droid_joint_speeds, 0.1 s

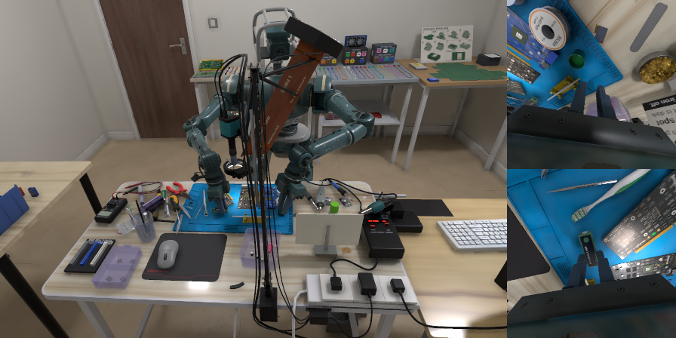R joints 77 18 -75 58 78 -89 -60, 593 -118 38, 0 9 -100, -99 -14 -1, 21. L joints 87 31 -93 77 89 -65 2, 594 116 68, 23 -26 -94, 71 71 -2, 19. Torso joints 267. Base. Camera 1395 255 771, -81 -24 -54, -25 97 -6

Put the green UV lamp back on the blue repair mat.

[-0.04, -0.09, -0.05, -0.12, -0.05, 0.03, -0.10, 1.00, -0.01, 0.01, 0.00, 0.00, 0.00, 0.00, -0.01, 0.82, 0.000, 0.000, 0.000, 0.00]
